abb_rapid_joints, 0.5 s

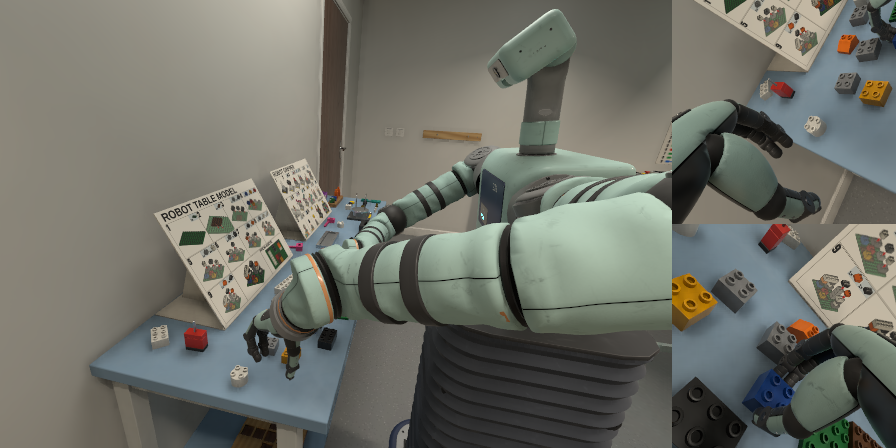R joints 65 2 -67 79 52 -108 117, 462 127 20, 0 1 -100, 100 0 0, 28, tips 13 17 105, 18 58 105, 4 59 105. L joints 70 103 -83 118 96 -31 17, 443 372 132, 1 -1 -100, -91 42 -1, 46, tips 13 -10 104, 18 -69 105, 3 -68 105. Torso joints 257. Base. Camera 291 714 483, 19 -92 -33, -97 -22 5
T_ROB_R: MoveAbsJ [64.9,2.1,-67.4,79.4,52.0,-107.6,117.1], vmax, fine, tool0;
T_ROB_R: g_MoveTo 28.4;
T_ROB_R: Set_thumb [12.9,17.5,104.5];
T_ROB_R: Set_index [17.7,58.2,105.2];
T_ROB_R: Set_middle [3.5,58.7,105.1];
T_ROB_L: MoveAbsJ [69.7,103.5,-83.5,118.1,96.1,-31.1,17.3], vmax, fine, tool0;
T_ROB_L: g_MoveTo 46.2;
T_ROB_L: Set_thumb [12.6,-9.6,104.5];
T_ROB_L: Set_index [17.9,-68.6,105.5];
T_ROB_L: Set_middle [2.9,-68.2,104.9];
Set_torso [256.5];
Set_base [0.0,0.0,0.0];

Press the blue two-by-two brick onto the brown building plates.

T_ROB_R: MoveAbsJ [65.2,2.8,-65.7,81.7,53.8,-110.6,117.3], vmax, fine, tool0;
T_ROB_R: g_MoveTo 11.0;
T_ROB_R: Set_thumb [15.9,47.6,93.7];
T_ROB_R: Set_index [16.6,39.4,98.9];
T_ROB_R: Set_middle [3.5,49.5,101.8];
T_ROB_L: Set_thumb [12.9,-9.2,104.4];
T_ROB_L: Set_index [17.9,-68.1,105.5];
T_ROB_L: Set_middle [2.9,-68.9,104.8];
